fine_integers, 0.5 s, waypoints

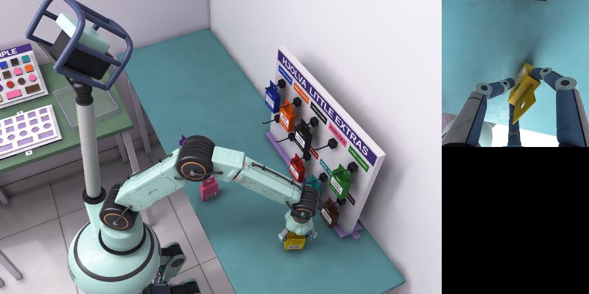R 474 -277 912, 6 13 -99, -38 -91 -14, 46, tips 0 -10 147, 37 17 148, -38 18 148. Base. Camera -35 -839 2231, 26 59 -76, 91 -42 -2
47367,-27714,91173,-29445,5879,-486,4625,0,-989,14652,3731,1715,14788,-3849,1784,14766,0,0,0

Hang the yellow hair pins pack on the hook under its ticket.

47422,-17275,91371,-29987,1040,-53,3167,0,-988,14655,2211,1489,14548,-2334,1524,14533,4,0,0
